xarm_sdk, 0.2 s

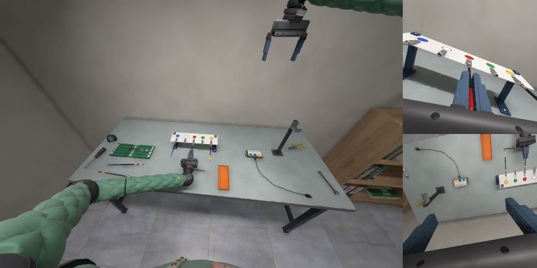R 800 -298 741, 0 0 -100, 0 100 0, 110. L 793 104 121, 99 -5 9, -6 -99 15, 5. Camera 150 1 880, 74 3 -67, 4 -100 0
right.set_servo_cartesian([799.7, -298.0, 740.9, -180.0, -0.1, 179.9])
right.set_gripper_position(850)
left.set_servo_cartesian([793.4, 104.0, 120.7, 57.4, -80.1, 119.5])
left.set_gripper_position(42)

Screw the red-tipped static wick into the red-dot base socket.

right.set_servo_cartesian([800.1, -297.7, 740.8, -180.0, -0.1, 180.0])
left.set_servo_cartesian([793.6, 103.8, 120.3, -78.5, -67.7, 254.1])
left.set_gripper_position(3)
